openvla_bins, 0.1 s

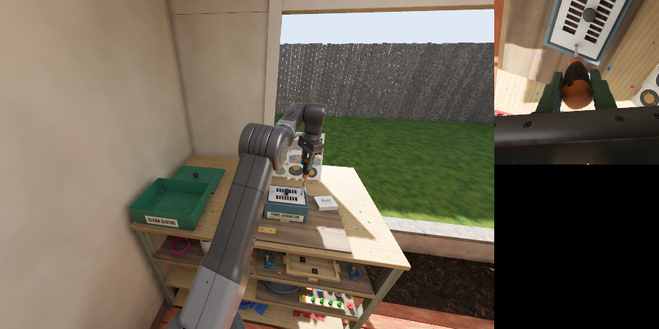R 258 0 831, 1 85 53, -30 -50 81, 33. Camera 1577, 0 -86 -52

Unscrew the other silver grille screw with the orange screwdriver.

128 128 127 129 95 108 54
